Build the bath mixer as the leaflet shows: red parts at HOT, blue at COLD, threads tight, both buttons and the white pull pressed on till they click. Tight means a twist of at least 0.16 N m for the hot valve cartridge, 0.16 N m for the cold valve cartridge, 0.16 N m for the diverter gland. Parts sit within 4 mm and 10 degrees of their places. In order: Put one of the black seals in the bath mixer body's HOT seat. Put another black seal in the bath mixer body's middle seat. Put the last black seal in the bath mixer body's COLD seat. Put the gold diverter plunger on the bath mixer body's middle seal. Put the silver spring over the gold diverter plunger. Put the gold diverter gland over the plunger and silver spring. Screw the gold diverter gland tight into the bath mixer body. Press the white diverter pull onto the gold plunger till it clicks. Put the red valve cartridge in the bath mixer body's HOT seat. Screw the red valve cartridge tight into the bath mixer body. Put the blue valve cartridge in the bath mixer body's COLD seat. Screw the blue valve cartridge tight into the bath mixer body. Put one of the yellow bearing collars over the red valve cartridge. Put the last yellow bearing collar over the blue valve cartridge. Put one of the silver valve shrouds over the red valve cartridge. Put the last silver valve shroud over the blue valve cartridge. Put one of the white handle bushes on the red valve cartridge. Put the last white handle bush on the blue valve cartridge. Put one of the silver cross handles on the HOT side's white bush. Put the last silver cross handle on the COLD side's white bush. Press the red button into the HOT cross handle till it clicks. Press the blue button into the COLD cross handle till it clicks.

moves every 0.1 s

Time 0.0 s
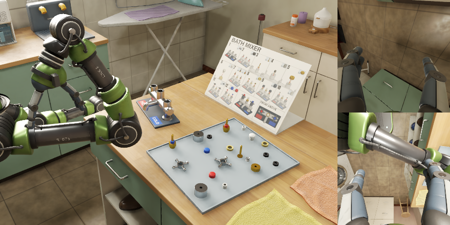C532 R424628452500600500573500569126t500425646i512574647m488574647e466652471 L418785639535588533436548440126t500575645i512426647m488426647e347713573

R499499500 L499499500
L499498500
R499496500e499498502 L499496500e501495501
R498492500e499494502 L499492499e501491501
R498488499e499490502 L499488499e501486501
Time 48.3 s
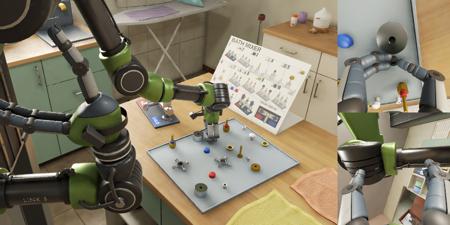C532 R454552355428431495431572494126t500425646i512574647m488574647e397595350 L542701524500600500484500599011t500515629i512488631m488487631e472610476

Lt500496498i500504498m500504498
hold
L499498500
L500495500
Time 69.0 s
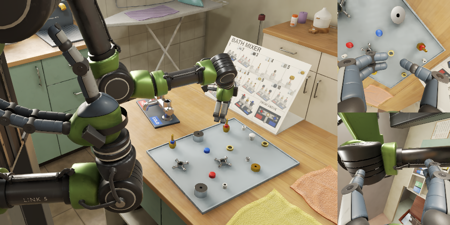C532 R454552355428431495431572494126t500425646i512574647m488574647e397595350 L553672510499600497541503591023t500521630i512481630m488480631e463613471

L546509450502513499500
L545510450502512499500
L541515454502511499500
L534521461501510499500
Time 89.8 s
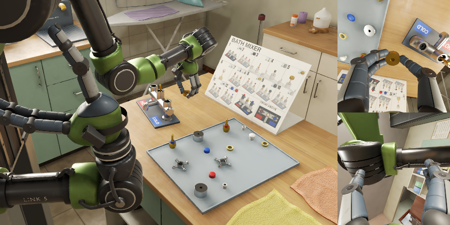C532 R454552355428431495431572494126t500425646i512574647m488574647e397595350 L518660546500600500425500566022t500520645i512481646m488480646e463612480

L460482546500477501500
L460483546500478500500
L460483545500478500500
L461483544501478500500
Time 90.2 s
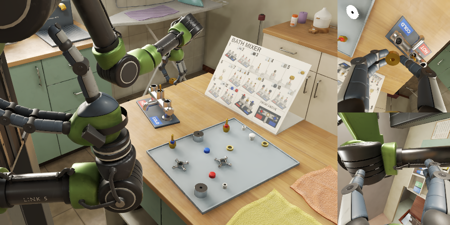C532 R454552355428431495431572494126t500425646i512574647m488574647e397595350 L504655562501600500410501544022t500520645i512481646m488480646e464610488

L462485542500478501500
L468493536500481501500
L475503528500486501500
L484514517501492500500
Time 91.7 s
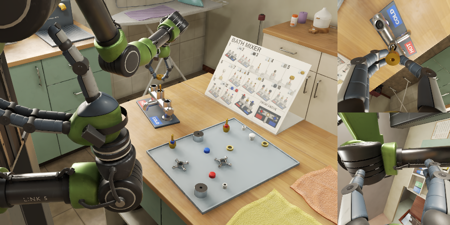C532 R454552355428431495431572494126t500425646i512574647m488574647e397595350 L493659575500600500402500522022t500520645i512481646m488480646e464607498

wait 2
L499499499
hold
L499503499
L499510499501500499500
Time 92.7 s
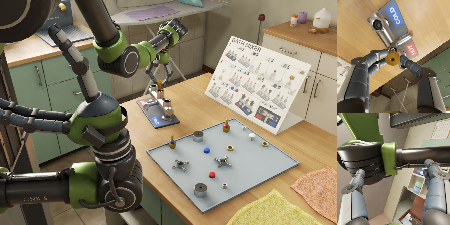C532 R454552355428431495431572494126t500425646i512574647m488574647e397595350 L493666575501600501402501522022t500520645i512481646m488480646e464607497

L499521499
L499518499
L499512499
hold
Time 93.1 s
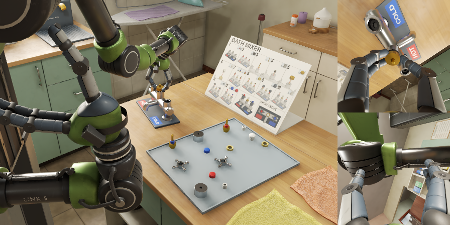C532 R454552355428431495431572494126t500425646i512574647m488574647e397595350 L492672575501600501402501522022t500520645i512480646m488480646e464607498

hold
hold
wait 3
L499500500500504500500
L499500500500511500500
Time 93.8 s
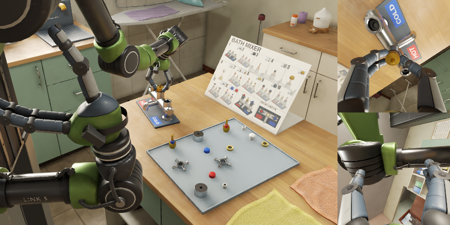C532 R454552355428431495431572494126t500425646i512574647m488574647e397595350 L493672575501600501403501523022t500520645i512480646m488480646e464607498

L499500500500529499500
L499500500500547499500
L500500500500560500500
L500500500501565500500
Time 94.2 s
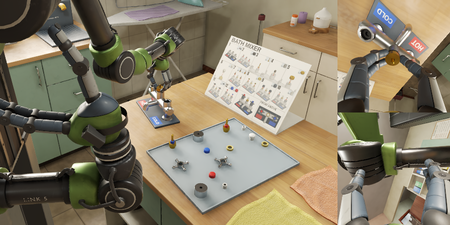C532 R454552355428431495431572494126t500425646i512574647m488574647e397595350 L493672575502600499422502563022t500520645i512480646m488480646e460610491

L500500500501567500500
L500500500501567499500
L500500499501566499500
L500500499501562499500
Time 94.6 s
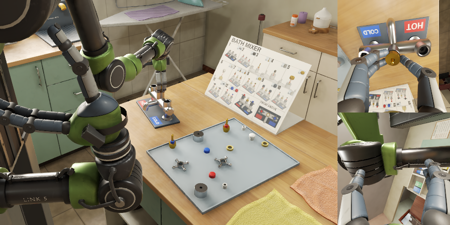C532 R454552355428431495431572494126t500425646i512574647m488574647e397595350 L493672575501600498489503599022t500520645i512481646m488480646e453613483

L500499499502545499500
hold
L500499499501509499500
hold
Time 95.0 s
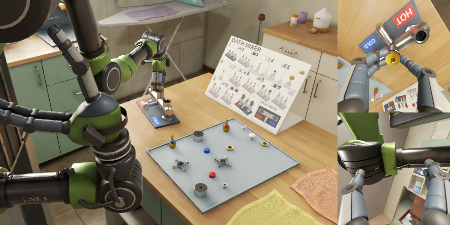C532 R454552355428431495431572494126t500425646i512574647m488574647e397595350 L493672575501600499528501596022t500520645i512481646m488480646e451614481

hold
hold
L499500499500499500500t500491498i500508497m500508498
L499500499500497500500t500497499i500503499m500503499
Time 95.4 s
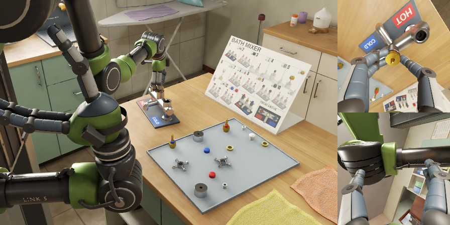C532 R454552355428431495431572494126t500425646i512574647m488574647e397595350 L493672575501600499528501596023t500520645i512481646m488480646e451614481

L499500499501493501500t500501500i500499500m500499500
L499501499501488501500t500502500i500498500m500498500
L499501498501471501500t500503500i500497500m500497500
L499500498500454501500t500503500i500496500m500496500
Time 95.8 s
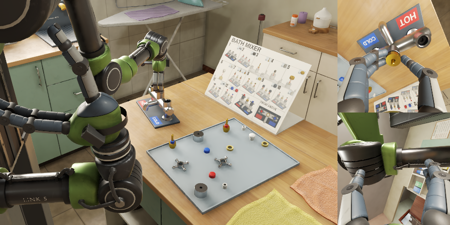C532 R454552355428431495431572494126t500425646i512574647m488574647e397595350 L493673575500600499508501600029t500524646i512478646m488477646e451614481

L500499499500440501500t500503500i500496500m500497500
L500499500501435501500t500502499
L500498500501434501500t500501500i500498500
L499498500501434501500t500501500
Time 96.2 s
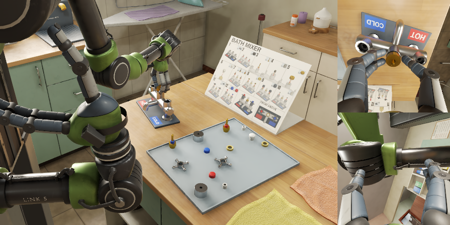C532 R454552355428431495431572494126t500425646i512574647m488574647e397595350 L493673575500600500438501578034t500526645i512475646m488475646e457612487

L499498500500434500500
L499499500500434501500m500499500
L500499499500434501500
L500498498499438501500
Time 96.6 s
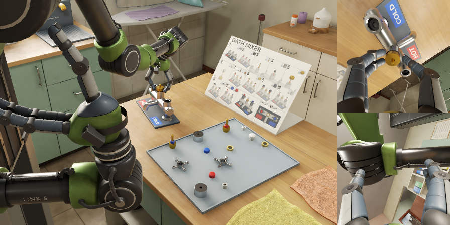C532 R454552355428431495431572494126t500425646i512574647m488574647e397595350 L493673575500600501401500512035t500526645i512474646m488474646e464607498

L499498498499456501500
L499498499499476500500
hold
hold
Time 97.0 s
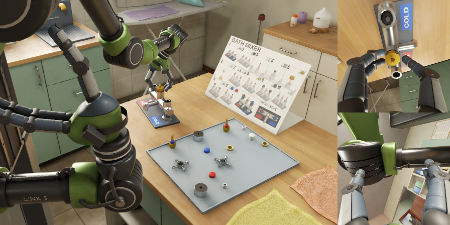C532 R454552355428431495431572494126t500425646i512574647m488574647e397595350 L492673575500600500402500482035t500526645i512474646m488474646e467603504

hold
L500499499500502500500t500496500i500504500m500504500
L500499499500503500500i500505500m500505500
L500499499500504500500t500495500
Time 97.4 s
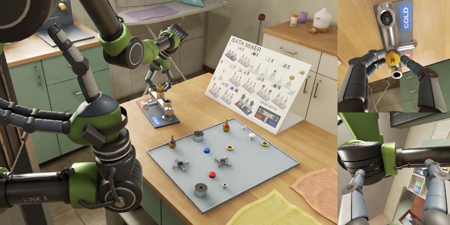C532 R454552355428431495431572494126t500425646i512574647m488574647e397595350 L493673575500600500401500484028t500523645i512478646m488477646e467603504

L499499499500505500500t500495500i500505500m500505500
L499499499500507500500t500496500i500505500m500505500
L499499499500513500500t500496499i500503499m500503499
L500499499500529500500t500488495i500510496m500509497
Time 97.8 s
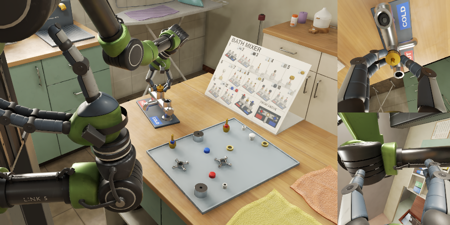C532 R454552355428431495431572494126t500425646i512574647m488574647e397595350 L493673575500600500400500495024t500521645i512479647m488480647e466604503

L500500499500546499500t500480491i500516494m500515494
L500499499500559499500t500482492i500514495m500513495
L500498499501563500500i500514496m500513496
L500498499501565500500i500515495
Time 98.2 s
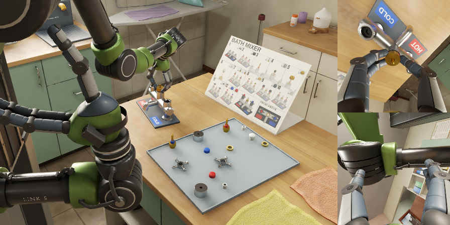C532 R454552355428431495431572494126t500425646i512574647m488574647e397595350 L493673575500600499418501557022t500519644i512480646m488481646e462609494

L501498499501565500500t500482493m500514495
L501499498501566500500
L501499498501565499500
L500499497501565499500
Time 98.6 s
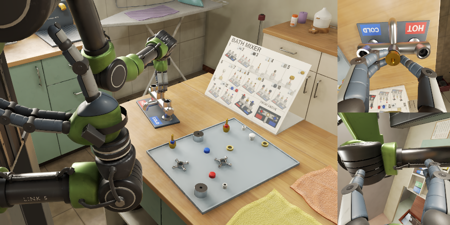C532 R454552355428431495431572494126t500425646i512574647m488574647e397595350 L493673575499600499481501598022t500520645i512480646m488481646e455613485

L500498498501562499500
L500498498502544499500
hold
hold
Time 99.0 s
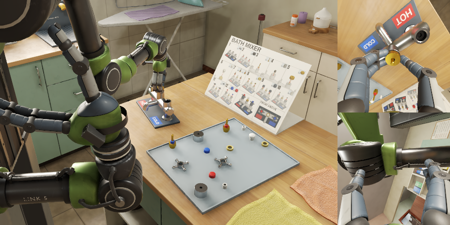C532 R454552355428431495431572494126t500425646i512574647m488574647e397595350 L493673575499600500528500596022t500520645i512481646m488481646e451614481

L500498498500502499500t500483493i500514495m500512496
hold
hold
hold
L500498498500498500500t500487495i500510496m500509497
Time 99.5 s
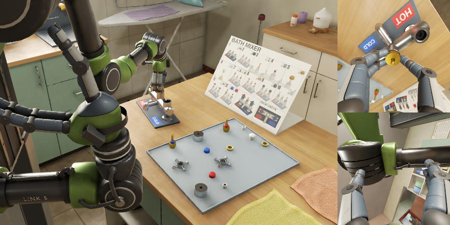C532 R454552355428431495431572494126t500425646i512574647m488574647e397595350 L493673575500600500529500596022t500520645i512481646m488481646e451614480

L499498498500496500500t500495499i500504499m500503499
L499498498500493500500t500501500i500499500m500499500
L498498499500488500500t500502500i500498500m500498500
L498498498500472500500t500503500i500496500m500497500
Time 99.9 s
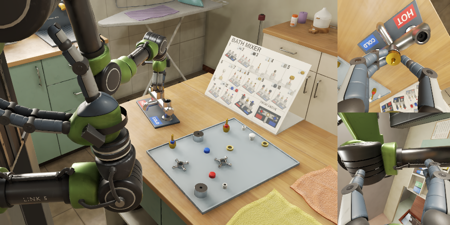C532 R454552355428431495431572494126t500425646i512574647m488574647e397595350 L493673575500600500522500597026t500523645i512479646m488480646e451614480

L498499499500454500500t500503500i500496500m500496500
L499499499500441500500
L500499500500435500500t500501499
L500499500501434501500i500499500
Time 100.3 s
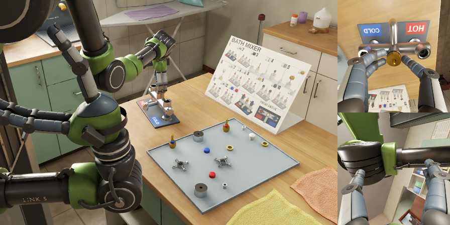C532 R454552355428431495431572494126t500425646i512574647m488574647e397595350 L493673575501600499463501593033t500526645i512476646m488476646e455613484

L500499500500434501500t500501500i500499500m500499500
L499499500500434501500i500499500m500499500
L499498499500434501500t500501501m500499500
L499498499500434501500m500499500
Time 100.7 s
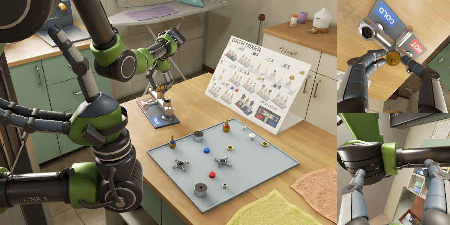C532 R454552355428431495431572494126t500425646i512574647m488574647e397595350 L493673575501600500408500540035t500527645i512475646m488475646e462608495

L499498498499437501500
L499498498499455500500
hold
L500499499499493500500
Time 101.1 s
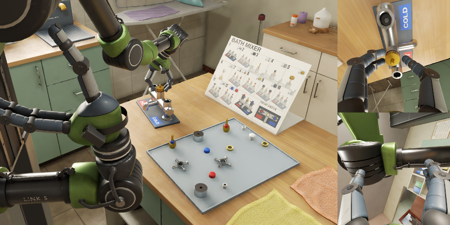C532 R454552355428431495431572494126t500425646i512574647m488574647e397595350 L492673575500600501401500484035t500527645i512474646m488474646e466604504

L500499499
hold
Lt500496500i500504500m500504500
L500499499500501500500t500495500i500505500
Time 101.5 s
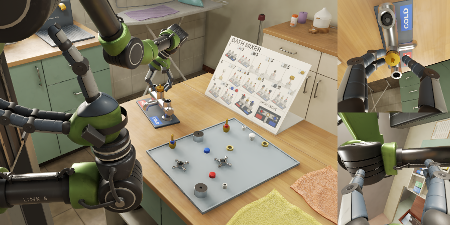C532 R454552355428431495431572494126t500425646i512574647m488574647e397595350 L493673575500600500402500483034t500526645i512475646m488475646e467603504

L499499499500502500500t500495500m500504500
L499499499500504500500t500495500i500505500m500504500
L499499499500505500500t500496500i500505500m500504500
L499499499500507500500t500496498i500504499m500503499
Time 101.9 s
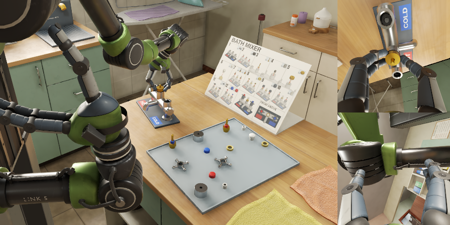C532 R454552355428431495431572494126t500425646i512574647m488574647e397595350 L493673575500600500401500486025t500521646i512479647m488479647e467604504

L499499499500512500500t500487495i500510496m500510497
L499499499501529499500t500480491i500516494m500515495
L500499499501546499500t500482492
L500499499501559500500t500482493
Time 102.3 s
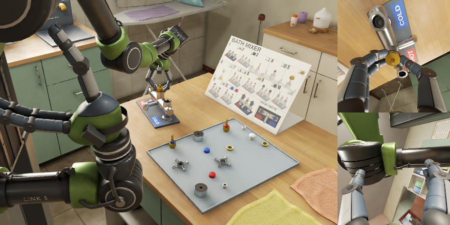C532 R454552355428431495431572494126t500425646i512574647m488574647e397595350 L493673575501600500401501515022t500519644i512480646m488480646e465606499

L500498499500564500500
L500498499500565500500m500514495
L501499499501565500500
L501499498501565500500
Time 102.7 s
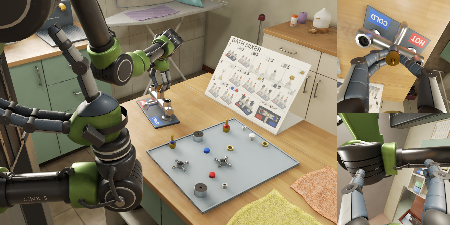C532 R454552355428431495431572494126t500425646i512574647m488574647e397595350 L493673575500600499438501578022t500520645i512480646m488480646e458611489

L501499498501565499500
L500499498501565499500
L500498498501562499500
L500498498502544499500
